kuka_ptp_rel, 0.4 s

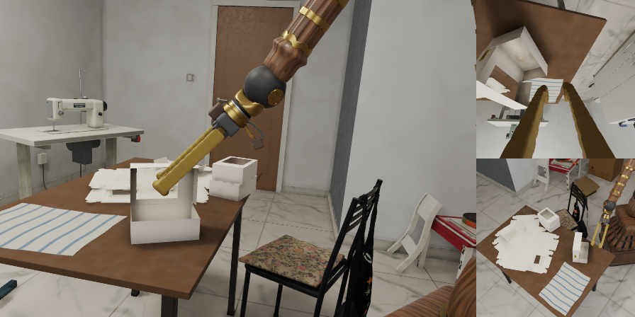R joints -38 12 135 -57 -16 36, 561 508 187, 37 57 -73, -88 47 -7, 38. Camera -177 809 415, 81 -55 -20, -55 -83 7

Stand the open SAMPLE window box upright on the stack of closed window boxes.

PTP_REL {A1 11.80, A2 5.12, A3 2.97, A4 -10.51, A5 -15.99, A6 -6.32}
